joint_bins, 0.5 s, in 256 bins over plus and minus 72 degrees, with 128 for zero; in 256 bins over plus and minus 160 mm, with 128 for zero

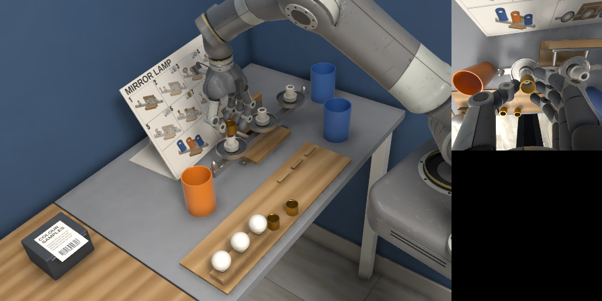R joints -46 42 -47 96 15 67 55, 623 114 172, 1 -3 -100, 7 -100 3, 28, tips 0 -25 176, 30 20 177, 0 26 179, -30 19 177. Torso joints 815. Base. Camera -240 796 948, 62 -48 -62, -66 -74 -9

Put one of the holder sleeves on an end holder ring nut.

129 131 130 129 132 124 128 22 128 128 128 128 128 128 128 128 128 128 128 128 128 128 128 128
